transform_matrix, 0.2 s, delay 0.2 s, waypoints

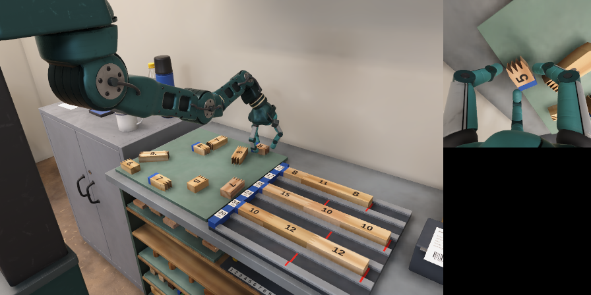R 678 49 38, 0 0 -100, -54 84 0, 60, tips 0 -38 153, 34 19 152, -33 19 152. Base. Camera -181 -561 579, 64 61 -46, 67 -74 -5
matrix: -0.842 -0.539 0.002 0.678 -0.539 0.842 0.005 0.049 -0.005 0.003 -1.000 0.038; gripper: 0.060; thumb: 0.000 -0.038 0.153; index: 0.034 0.019 0.152; middle: -0.033 0.019 0.152
base: 0.000 0.000 0.000

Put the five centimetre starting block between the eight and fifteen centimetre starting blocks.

matrix: -0.843 -0.537 -0.006 0.677 -0.537 0.843 0.006 0.049 0.001 0.008 -1.000 0.038; gripper: 0.054; thumb: 0.000 -0.033 0.153; index: 0.035 0.020 0.152; middle: -0.028 0.016 0.152
